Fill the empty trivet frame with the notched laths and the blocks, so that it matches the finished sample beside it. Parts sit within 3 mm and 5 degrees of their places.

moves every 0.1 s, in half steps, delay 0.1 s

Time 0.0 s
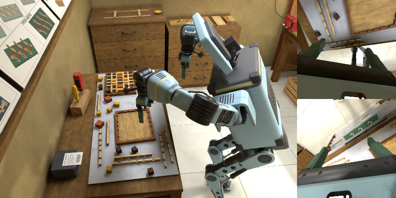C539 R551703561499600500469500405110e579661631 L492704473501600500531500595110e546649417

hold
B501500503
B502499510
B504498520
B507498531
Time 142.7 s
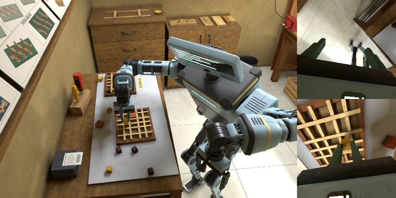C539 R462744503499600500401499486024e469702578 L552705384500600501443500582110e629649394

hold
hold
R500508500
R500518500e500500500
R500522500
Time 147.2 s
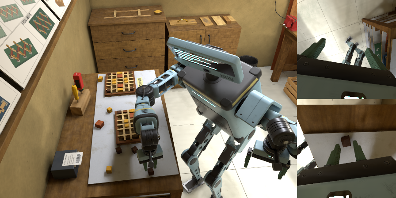C539 R495751428500600500404500471035e492701504 L604705388500600501411500545110e672685394

R500520500
R500508500
hold
R500500500500500500482
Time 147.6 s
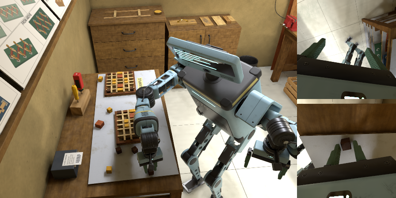C539 R495755428500600500404500471035e492703504 L604705388500600501411500545110e672685394

hold
hold
hold
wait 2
R500486500500500500490
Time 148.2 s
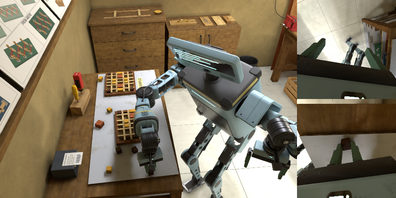C539 R495755428500600500404500471024e492703504 L604705388500600501411500545110e672685394

R500468502
R501444508
R501428520500502500500
R501442551500504500500
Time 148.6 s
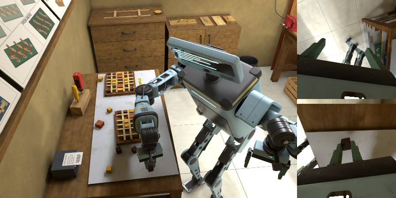C539 R495746429500600500404500471024e491700504 L604705388500600501411500545110e672686394

R500470583500506500500
R497488601500508500500
R499496603502508498500
R501500603502508498500
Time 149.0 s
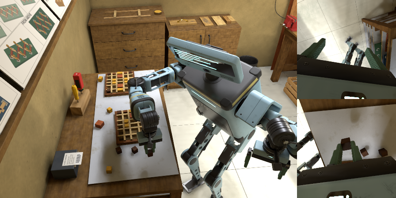C539 R495740447499600499403498475024e480697518 L604704388500600501411500545110e672686394

R501502601502508498500
R499502603502508498500
R499504603502508498500
R500510599502508500500
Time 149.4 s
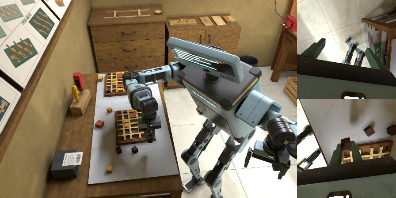C539 R495740469499600499402499481024e471699537 L604705388500600501411499545110e672686394

R499516589502508500500
R501520563
R501522535
R500516512500502498500
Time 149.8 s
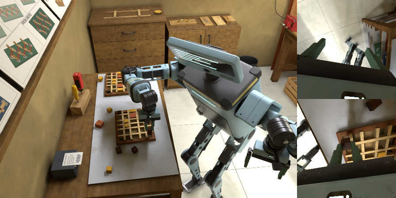C539 R495743485499600500401498485024e468702554 L604704389500600501411500545110e672686393

hold
hold
R500500500
R500502500
R500510500e500496502
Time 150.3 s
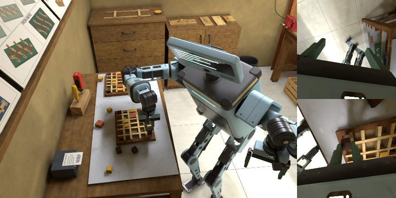C539 R495744486499600500401499486024e468703555 L604705388500600501411500545110e672685394

R500518500
R500520500
R500522500
R500522500500502500500
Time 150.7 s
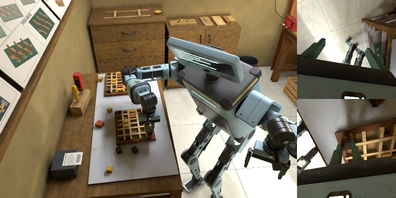C539 R495748486499600500401499486024e468704556 L604705388500600501411500545110e672686394

R500522500
R500520500
R500514500
hold
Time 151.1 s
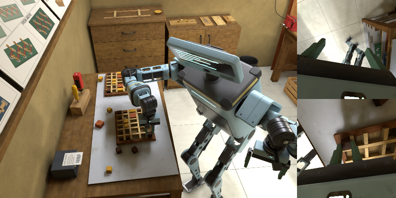C539 R495753486499600500401499487024e468706556 L604705388500600501411500545110e672685394

hold
R500502500500500500510
R500502500500500500508
hold
hold
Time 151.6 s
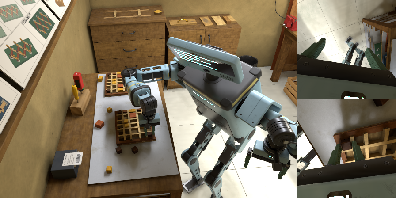C539 R495753486499600500401499487032e468706556 L604705388500600501411500545110e672686394

R500498500
R500484500
R492468497500498500500
R466460481500492500500
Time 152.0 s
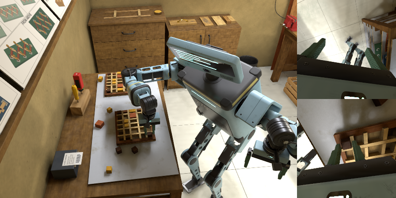C539 R495751486499600500401499487032e468706556 L604705388500600501411500545110e672686394

R439460463500484500504
R417474449500478500500
R407490446500476500500
R403498443500476502500
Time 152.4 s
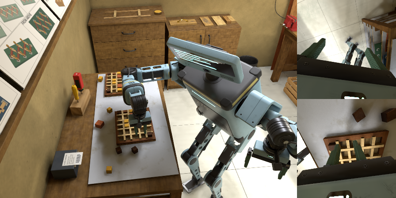C539 R481744477500600500403500474036e468702552 L604705388500600501411500545110e672685394

R403500443500476502500
R405506446498476502500
R413512449498478502500
R439518465500486502500
